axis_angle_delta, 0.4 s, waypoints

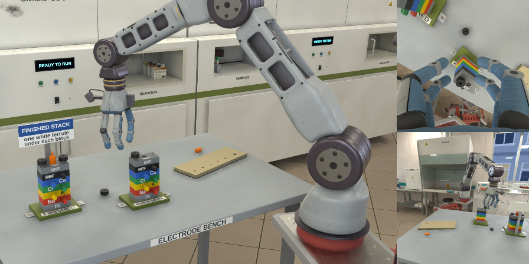R 746 -399 181, -5 3 -100, -49 -87 0, 48, tips 19 -32 146, 18 32 146, -18 31 147, -18 -31 147. Base. Camera 900 1036 699, -24 -91 -32, -97 25 3

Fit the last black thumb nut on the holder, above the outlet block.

position: 2.0 -2.8 -3.1; rotation: 0.00 0.04 1.00 53.6; gripper: 4.8; thumb: 0.0 0.0 0.0; index: 0.0 0.0 0.0; middle: 0.0 0.0 0.0; ring: 0.0 0.1 0.0
